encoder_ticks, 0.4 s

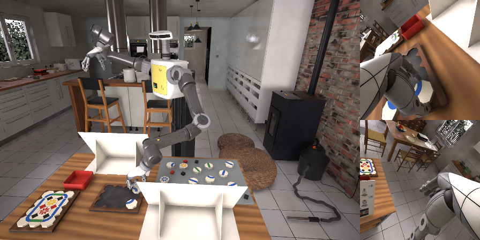R joints 94 59 -48 107 -101 102 -115, 549 -119 1444, 0 0 -100, 100 0 0, 104, tips 9 -10 133, 25 112 135, 7 113 135, -11 113 131. L joints 11 52 -18 86 70 -52 -32, 575 485 882, -2 4 -100, -81 59 4, 36, tips 13 -14 134, 16 -87 136, 7 -46 75, -11 -45 67. Torso joints 915. Base. Camera 893 1291 1609, -56 -74 -37, -80 60 1
3123,2718,1499,3270,893,3207,745,104,9,-10,133,25,112,135,7,113,135,-11,113,131,2171,2637,1839,3025,2843,1459,1681,36,13,-14,134,16,-87,136,7,-46,75,-11,-45,67,915,0,0,2048

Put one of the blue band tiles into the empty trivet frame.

3123,2719,1500,3271,893,3208,745,104,9,-10,133,25,112,135,7,113,135,-11,113,131,2154,2663,1855,3069,2849,1444,1705,36,13,-13,134,17,-87,136,7,-47,79,-11,-44,71,915,0,0,2048
